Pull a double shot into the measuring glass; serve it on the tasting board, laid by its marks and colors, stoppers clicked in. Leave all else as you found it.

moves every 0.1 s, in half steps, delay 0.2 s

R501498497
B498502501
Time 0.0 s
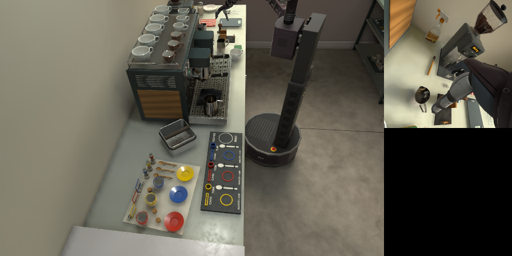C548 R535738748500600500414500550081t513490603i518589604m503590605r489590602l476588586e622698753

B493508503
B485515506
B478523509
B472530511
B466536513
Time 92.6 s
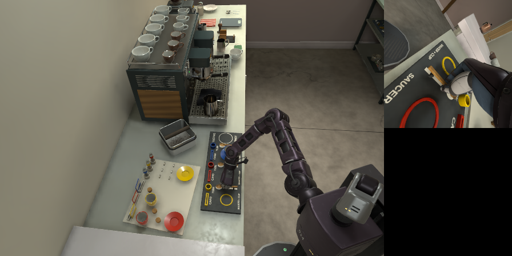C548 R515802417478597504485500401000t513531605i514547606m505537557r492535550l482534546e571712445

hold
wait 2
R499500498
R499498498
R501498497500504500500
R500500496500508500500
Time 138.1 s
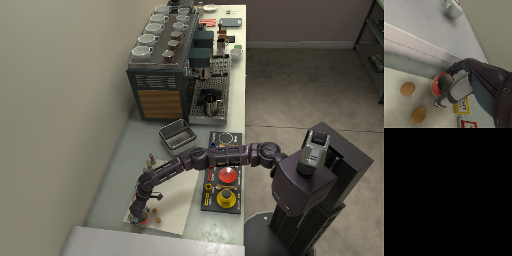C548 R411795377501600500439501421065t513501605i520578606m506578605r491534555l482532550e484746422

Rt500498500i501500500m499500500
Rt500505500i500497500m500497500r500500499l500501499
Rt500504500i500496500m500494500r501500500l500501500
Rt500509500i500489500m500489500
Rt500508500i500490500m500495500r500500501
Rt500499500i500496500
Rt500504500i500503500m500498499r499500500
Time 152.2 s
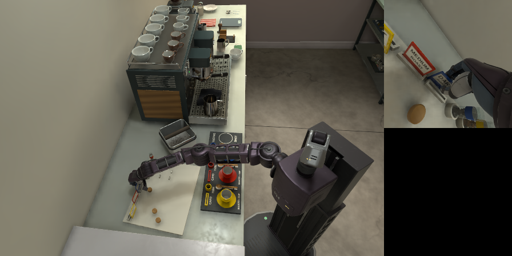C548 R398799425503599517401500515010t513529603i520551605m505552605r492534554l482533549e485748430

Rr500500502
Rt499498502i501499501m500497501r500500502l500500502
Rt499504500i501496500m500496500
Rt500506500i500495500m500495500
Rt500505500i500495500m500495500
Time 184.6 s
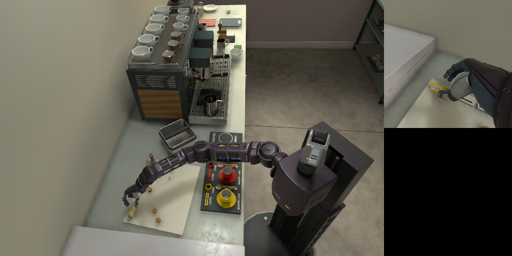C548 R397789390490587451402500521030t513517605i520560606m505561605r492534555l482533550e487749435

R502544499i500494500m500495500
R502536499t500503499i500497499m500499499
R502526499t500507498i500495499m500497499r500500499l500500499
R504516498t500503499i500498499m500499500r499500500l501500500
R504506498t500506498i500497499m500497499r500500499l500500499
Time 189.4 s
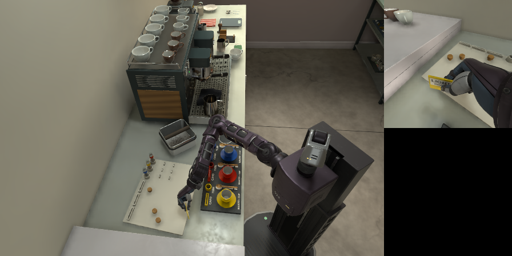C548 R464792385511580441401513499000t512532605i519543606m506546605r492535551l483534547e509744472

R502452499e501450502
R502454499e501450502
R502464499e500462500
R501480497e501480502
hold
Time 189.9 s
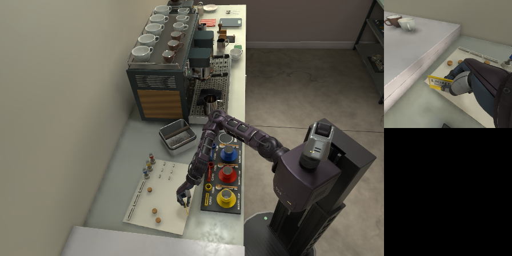C548 R464781385511580441401513499000t512532605i519543606m506546605r492535551l483534547e509732472

hold
R502498499
Rt502506498i501501500l500500499
hold
B500500493
B500501477
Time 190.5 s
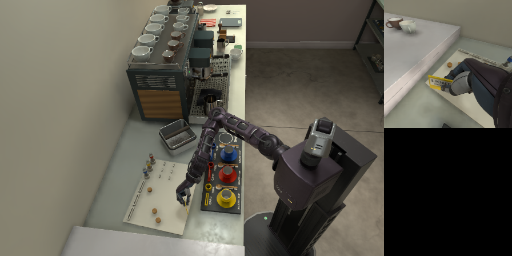C548 R464780385511580441401513499000t512532605i520542606m506546605r492535551l482534546e509731472

B501502459
B501503448
B501503444
B501503450
B501502464
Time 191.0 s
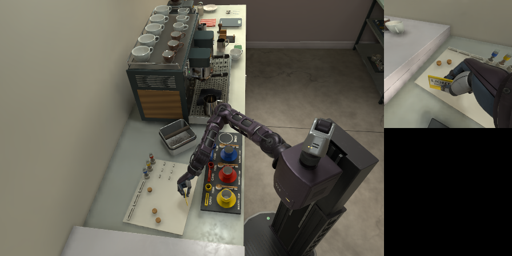C548 R464780401503580440402513512000t512532605i520542606m506546605r492534551l482534546e523731483

R499500498 B500501482
hold
hold
R522512491499498498500 B500500500
R550528483496496497500
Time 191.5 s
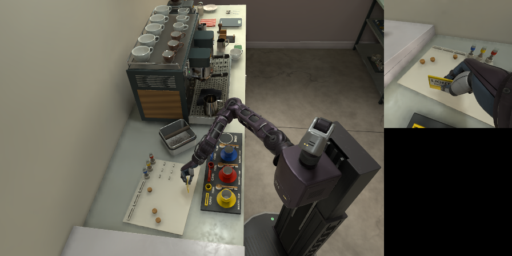C548 R466780412498580440403513521000t512532605i520542606m506546605r492534551l482534546e530731487

R573542475496494497500
R583548472494492497500
R575544474494492497500
R557534479496494497500
R532518488
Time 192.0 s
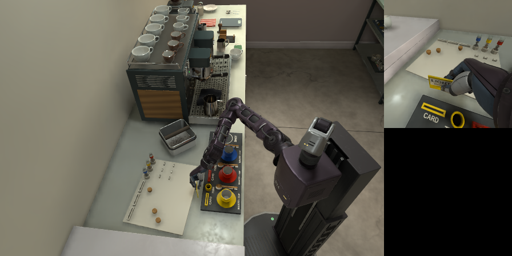C548 R482789407502577437403516516000t512532605i520542606m506546605r492534551l482534546e533733489

hold
R501500497499500498500
R499500498
hold
hold
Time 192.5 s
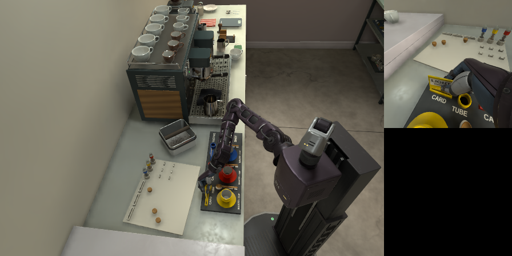C548 R487792405504576436403518514000t512532605i520542606m506546605r492534551l482534546e534734489

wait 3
R499502498
hold
hold
R501500497
hold
hold
R504504498500510500500
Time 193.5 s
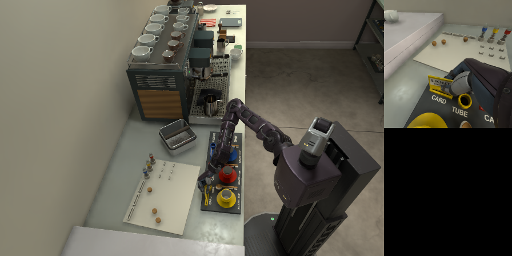C548 R487792405505576436403518514000t512532605i520542606m506546605r492534551l482534546e533734489

R504508498497518499500
R505508497495522498500
R503508496497520499500
R503508496497512499500
R501506497500504500500
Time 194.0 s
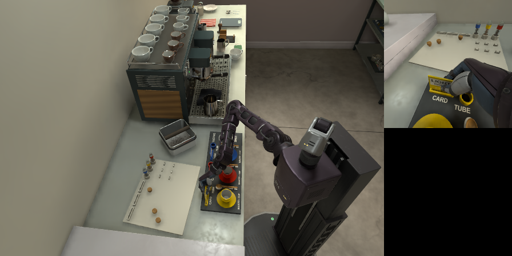C548 R488794405496575434406519527000t512532605i520542606m506546605r492534551l482534546e533737488

R502504499
hold
R499502498
R495502498
R494500497
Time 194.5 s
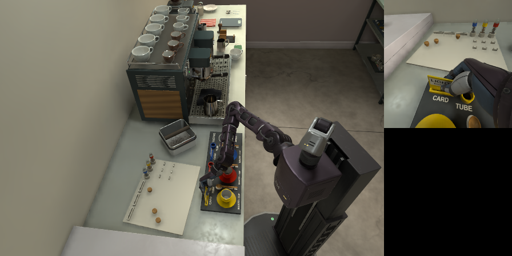C548 R488795405495575434406519529000t513532605i520542606m506545605r492534551l482534546e533738488

R495500498
hold
R499502498
R504504500501500506500
R508504502502500512500
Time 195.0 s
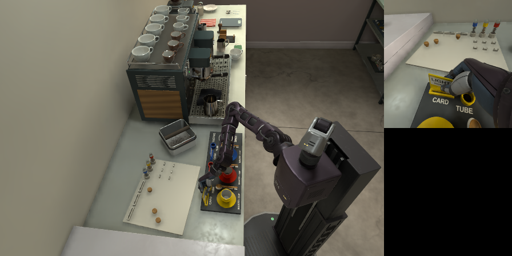C548 R486795405495575434406519529000t513531605i520543606m505545605r492534551l482534546e532738487

R501500497500500500500
hold
hold
R500500500
hold
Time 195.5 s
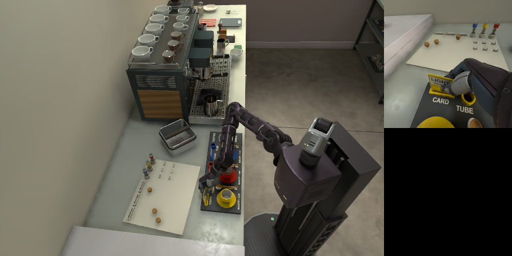C548 R487795405494575434406518529000t513532605i520543606m505545605r492534551l482534546e532739487

hold
hold
R502500499
R506498499500500496500
R504496500
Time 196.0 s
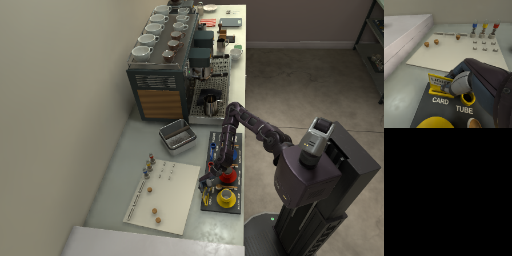C548 R487795405494575434406518529000t513532605i520543606m505545605r492534551l482534546e532738488

R499498498
R495498496
R495500496
hold
hold
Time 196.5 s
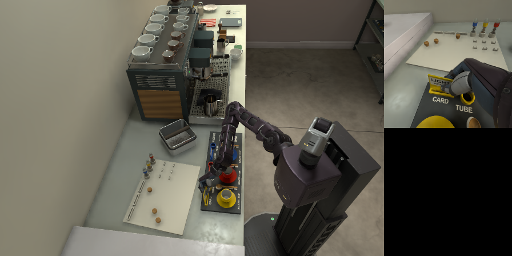C548 R487795405495575434406519529000t513532605i520543606m506545605r492534551l482534546e532738488

R502502499500502504500
R505504502500502509500
R510506502503500514500
R513508502506500520500t499506498m500499499
R497498499500500496500
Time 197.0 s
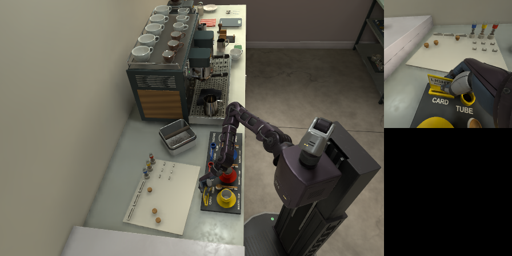C548 R487795405490575434405513529000t514532605i520543606m506545605r492534551l482534546e533739488

hold
hold
hold
hold
hold
